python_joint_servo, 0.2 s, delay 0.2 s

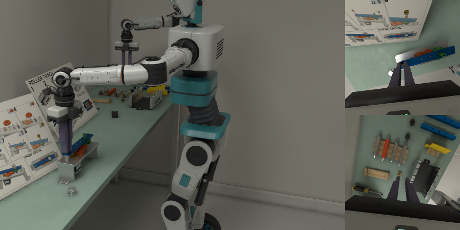R joints 106 50 -109 87 -79 84 -68, 515 -309 184, 0 0 -100, -98 -22 0, 20. L joints 98 92 -104 78 91 -84 -21, 345 645 120, 1 0 -100, -12 -99 0, 10. Torso joints 389. Base. Camera -357 1781 719, 25 -91 -33, -96 -28 4
right.servo_j([1.855, 0.866, -1.898, 1.514, -1.380, 1.473, -1.180])
right.gripper.move(0.020)
left.servo_j([1.714, 1.611, -1.817, 1.363, 1.586, -1.458, -0.367])
left.gripper.move(0.010)
torso.move(0.389)
base.move(0.000, 0.000, 0.000)

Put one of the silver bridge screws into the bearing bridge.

right.servo_j([1.856, 0.867, -1.898, 1.516, -1.380, 1.474, -1.179])
left.servo_j([1.657, 1.606, -1.769, 1.353, 1.595, -1.465, -1.230])
left.gripper.move(0.000)
